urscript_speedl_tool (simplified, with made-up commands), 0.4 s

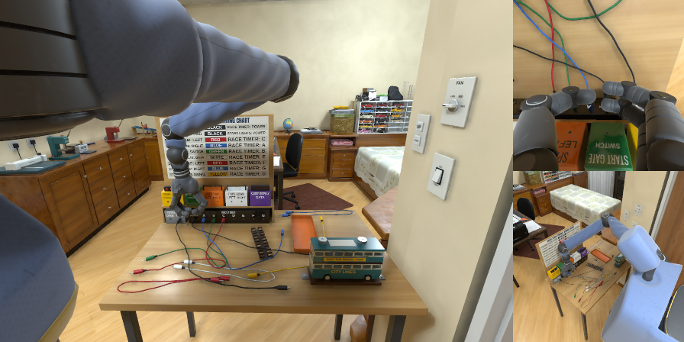R -279 474 880, 7 99 8, -98 6 16, 8, tips 0 -16 155, 15 15 158, -15 15 158. Base. Camera 556, -1 31 95, 100 2 0

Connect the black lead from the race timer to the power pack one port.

speedl(in_tool([0.026, -0.276, 0.012, 0.02, -0.01, 0.48]), a=5)
rq_move(231)
set_thumb([0.000, 0.002, 0.004])
set_index([0.000, 0.002, 0.001])
set_middle([0.000, -0.001, 0.001])
set_base([0.000, 0.000, 0.000])
